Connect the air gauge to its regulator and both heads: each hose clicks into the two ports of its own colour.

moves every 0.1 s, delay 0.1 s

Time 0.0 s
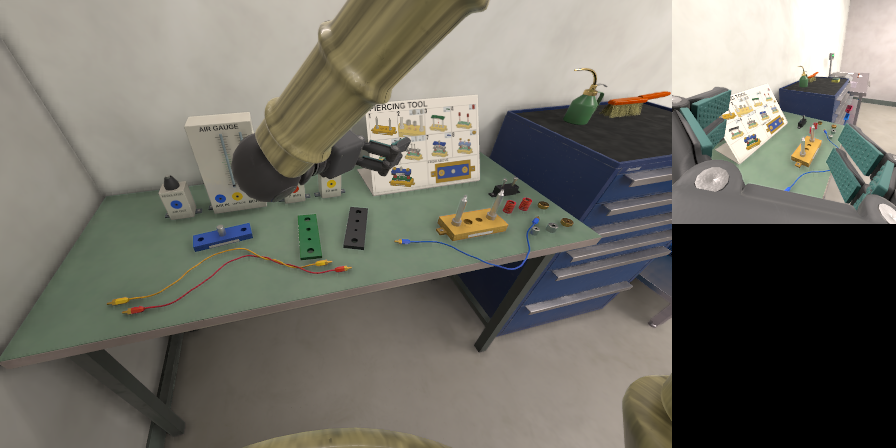C540 R518550371569506572567532433112e558463297

hold
B505500502
B517500507
B532500512
B544501517
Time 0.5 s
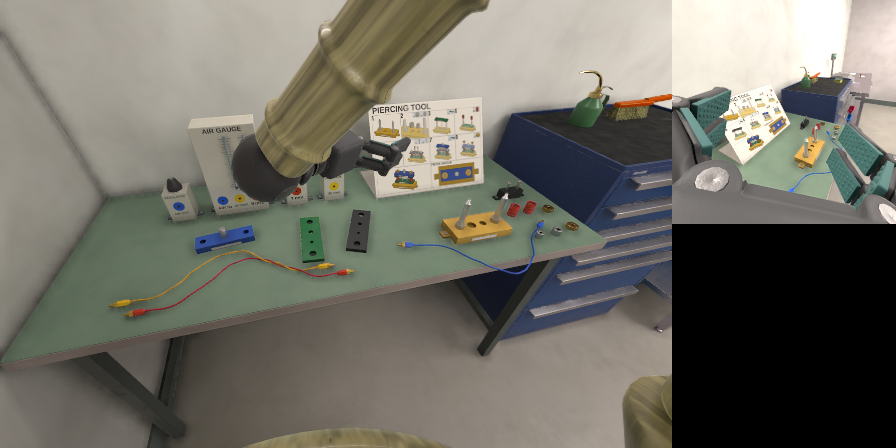C540 R518550371569506572567533433112e558463298

B551501521
B553501520
B549501519
B540501516
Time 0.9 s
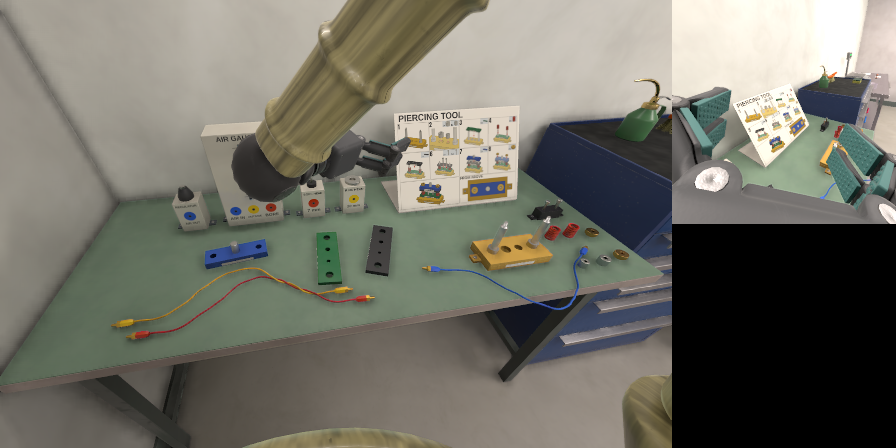C540 R518550371569506572567532433112e558463296

B527500509
hold
hold
hold
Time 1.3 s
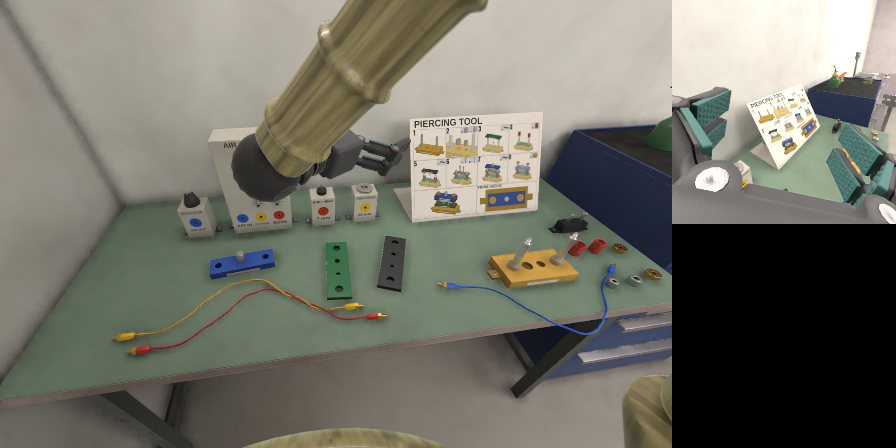C540 R519550371569506572567533433112e558463297

R499500500
hold
hold
hold
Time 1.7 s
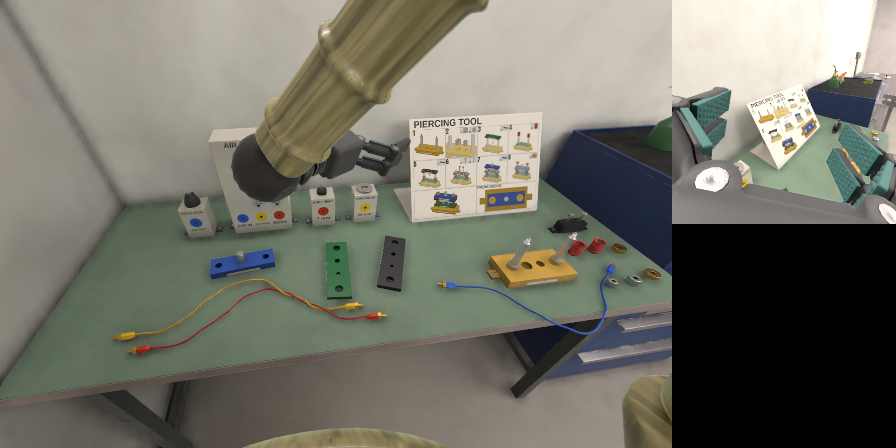C540 R518550371569507572567532433112e558463296

hold
hold
hold
R500505498501500501460
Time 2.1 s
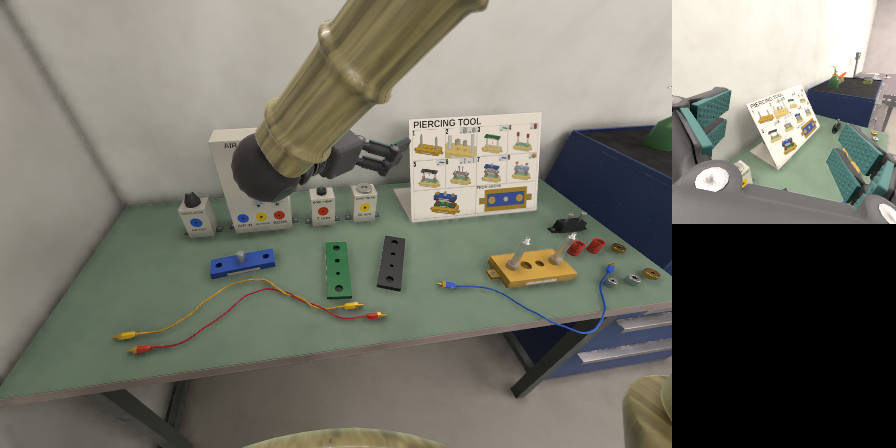C540 R518550371569506572567532433112e558463296

R500511496502500503460
R500517495504501507460
R500519495506501511460e501507514
R500517495506501514474e509508514
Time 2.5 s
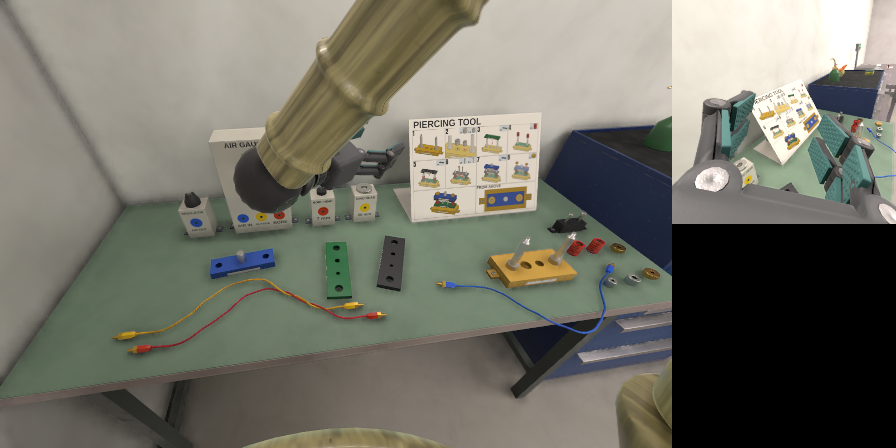C540 R519556370569508572563541434061e557464299

R500514496505501517500e516507511
R500512497503502518500e521506509
R500511497501502519500e525506507
R500510497500502519500e528506506
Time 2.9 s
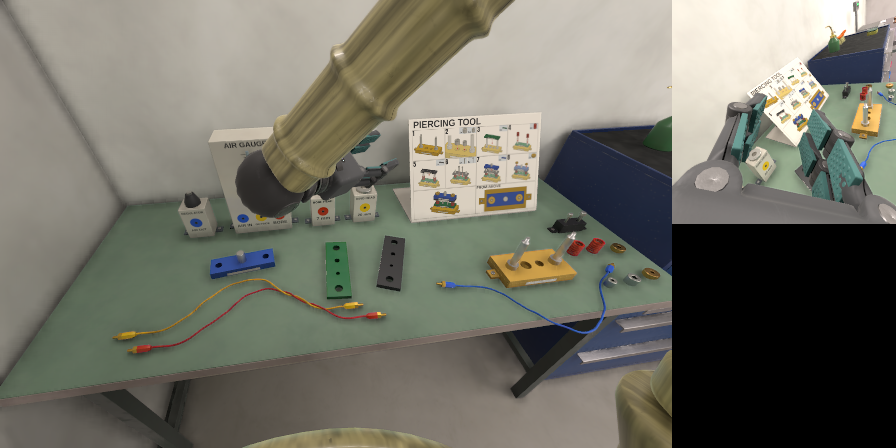C540 R518563368566523571547562436050e566468305

R500509497499502518500e529507506
R499508498497503518500e531509506
R499508498497503518500e532510505
R500509498497503518500e532510505
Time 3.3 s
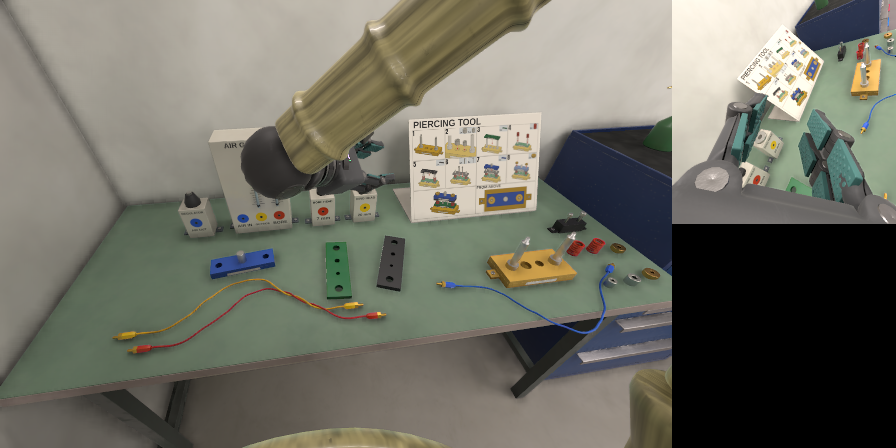C540 R518566367561541568528569434050e575471307

R500508497496504518500e532511505
R499507497495504518500e533513504
R499508498495504518500e533514504
R499508498495504517500e532515504
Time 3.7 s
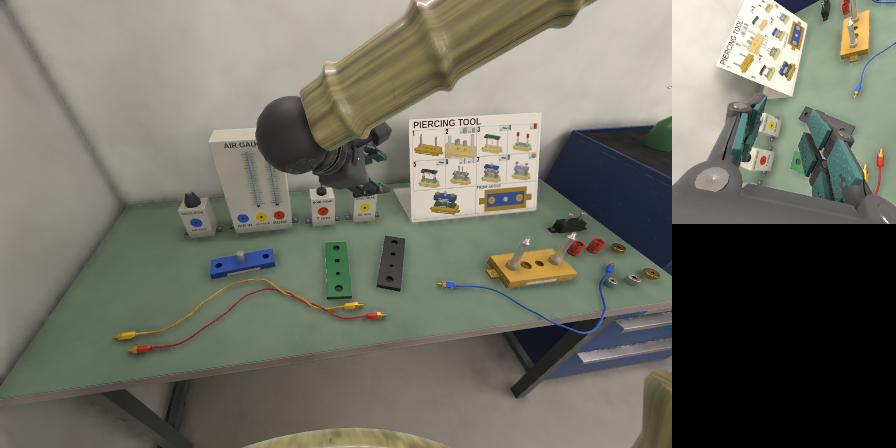C540 R518570366549562561502569428050e593477309

R499507498495505517500e531516504
R499507497495505517500
R499507497494505517500
R499508497494506517500
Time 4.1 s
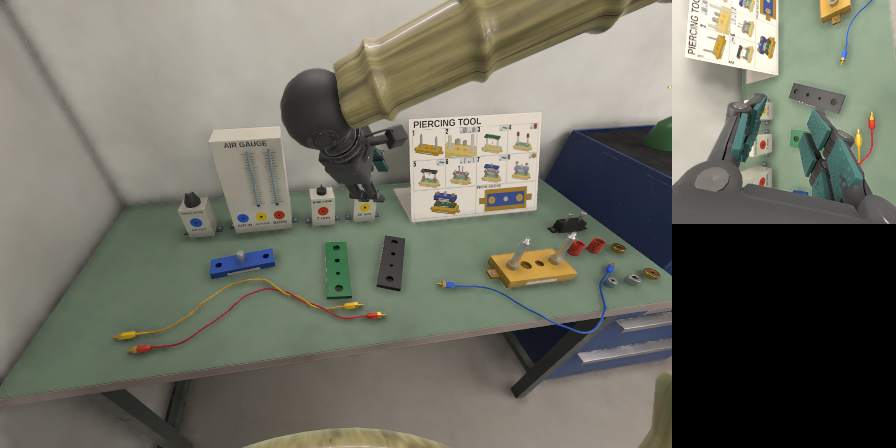C540 R518573365535578553479561424050e606484310

R499508498494507517500e529519504
R499508498494507516500e528520504
R499508498494508516500e526520503
R499508496494509515500e524519502
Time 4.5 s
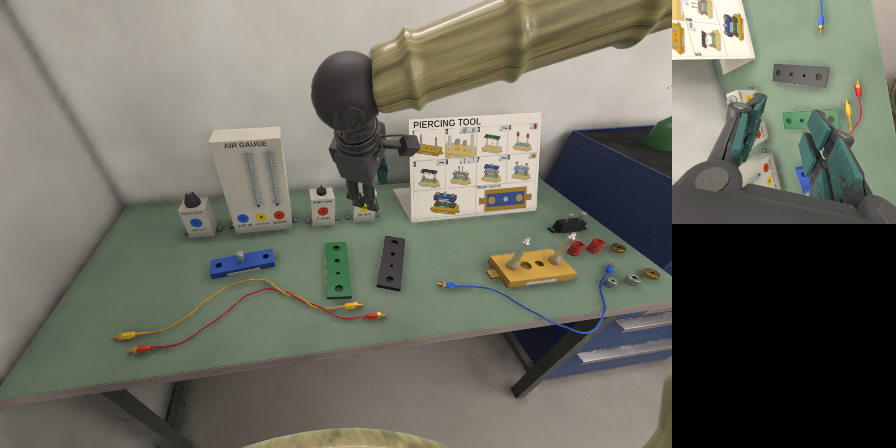C540 R518577364521588543459548422050e615490311

R499509496495509515500
R499509497495510515500
R499509497495511514500
R499510497495512513500
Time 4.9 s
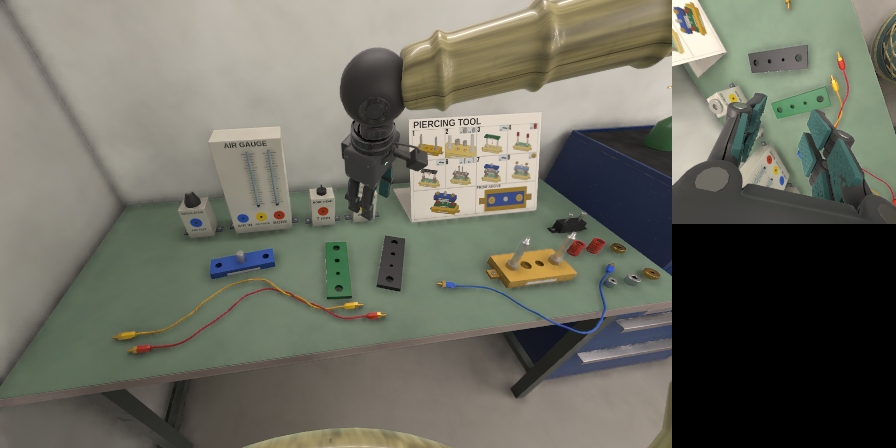C540 R517581363506594534439531427050e625498311

R499511496496513512500e516516501
R499512496497514511500
R500512496497515510500
R500512496497516509500
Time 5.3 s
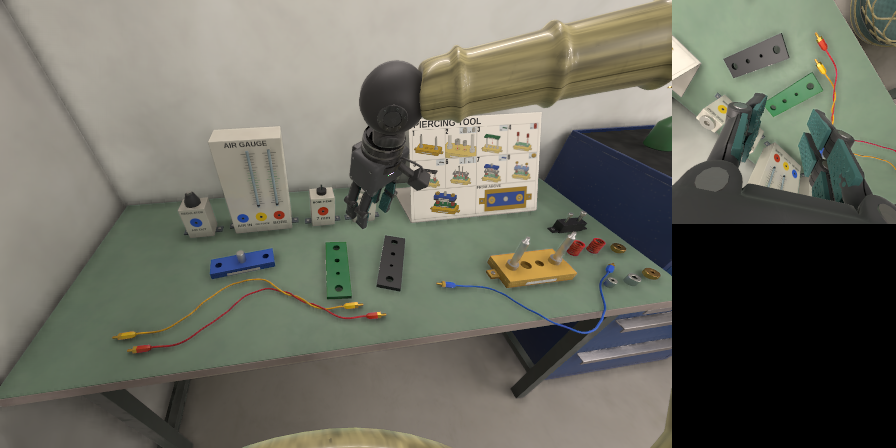C540 R517586361495596529421514440050e631504311

R499512496498517508500
R499513496498517506500e502502501
R500513496498517506500e500502502
R500513497499518505500e499501502
